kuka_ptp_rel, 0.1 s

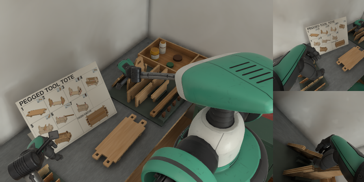R joints 45 39 -52 73 -7 -57 53, 653 -381 113, 25 -49 -83, 91 -16 37, 23, tips 15 28 124, 21 65 125, 4 66 125, -12 67 122, -28 68 109. L joints 21 40 13 113 75 -96 16, 438 270 317, -14 -48 -87, -97 26 1, 34, tips 15 -23 124, 21 -71 125, 4 -71 125, -12 -72 122, -27 -74 109. Torso joints 357. Base. Camera -97 543 1131, 42 -58 -70, -81 -59 0

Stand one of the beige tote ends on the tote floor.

R: GRIP(13.3)
R: SET_thumb({thumb_x 0.4, thumb_y 6.9, thumb_z 0.5})
R: SET_index({index_x 0.0, index_y -7.1, index_z 0.0})
R: SET_middle({middle_x 0.0, middle_y -8.3, middle_z -0.1})
R: SET_ring({ring_x 0.0, ring_y -7.1, ring_z 0.0})
L: GRIP(33.4)
